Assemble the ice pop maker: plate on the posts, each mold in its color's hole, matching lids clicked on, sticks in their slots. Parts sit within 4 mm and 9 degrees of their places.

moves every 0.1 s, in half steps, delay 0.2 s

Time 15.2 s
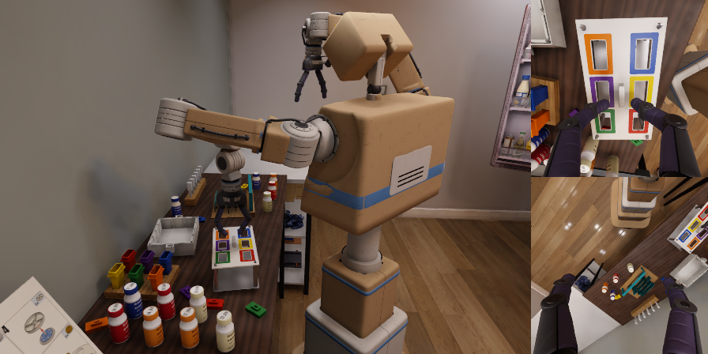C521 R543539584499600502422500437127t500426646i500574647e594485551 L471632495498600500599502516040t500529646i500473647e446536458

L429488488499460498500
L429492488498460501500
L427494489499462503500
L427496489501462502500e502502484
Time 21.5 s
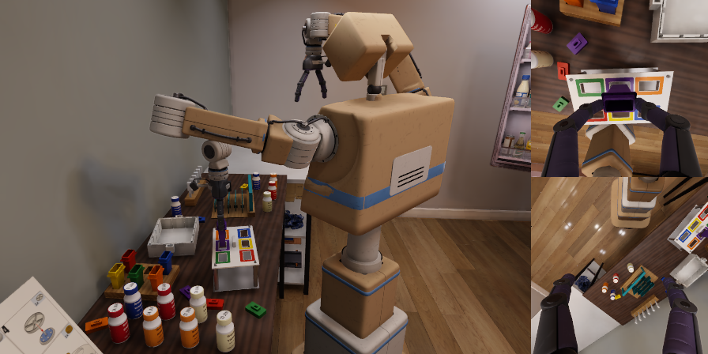C521 R543539584498600502422500437127t500426646i500574647e594485551 L463624495500600500488500599041t500529646i500471646e447533450

L504548499
L503554501
L503546501
L503534498
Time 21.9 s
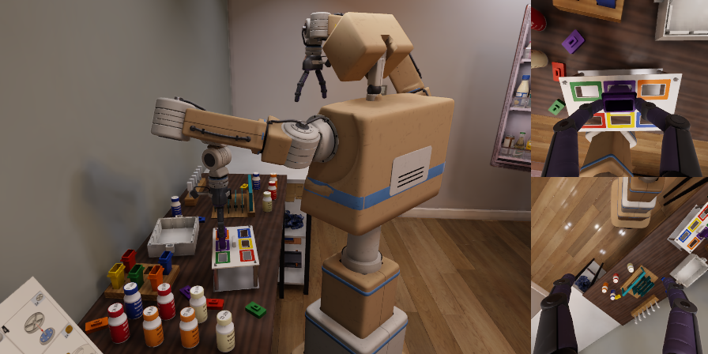C521 R543539584499600502422500437127t500426646i500574647e594486551 L463632495501600498488502599041t500529646i500471646e446536453

L503522498e496530498
L504514499
L503506501
hold
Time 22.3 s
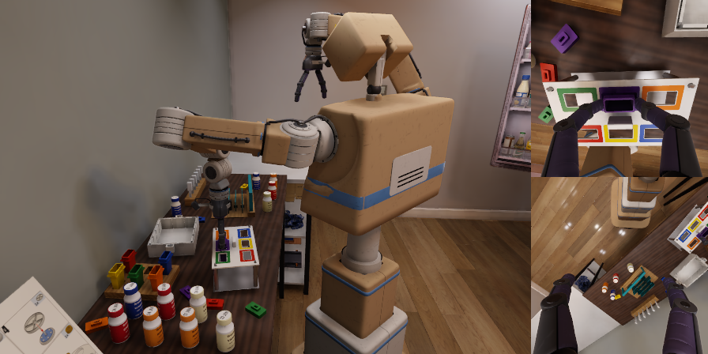C521 R542539584499600502422500437127t500426646i500574647e594486551 L463640495501600498488502599041t500529646i500471646e445542455

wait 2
Lt500493499i500511498
L502496499t500501500i500501500
Lt500502500i500498500
L504492499t500504500i500496500
